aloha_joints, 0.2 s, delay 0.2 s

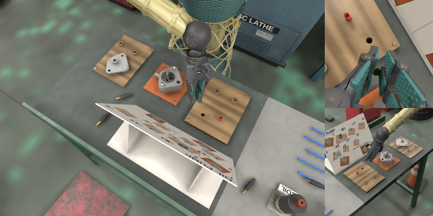R joints 117 27 68 108 92 60 53, 749 47 93, 34 17 -93, 45 -89 0, 13. Torso joints 526. Camera 1184 45 824, -43 -12 -89, -27 96 0
[2.043, 0.476, 1.184, 1.880, 1.613, 1.053, 0.926, 0.11, 0.526]

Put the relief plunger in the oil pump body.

[2.093, 0.628, 1.186, 2.043, 1.618, 1.085, 0.909, 0.00, 0.525]
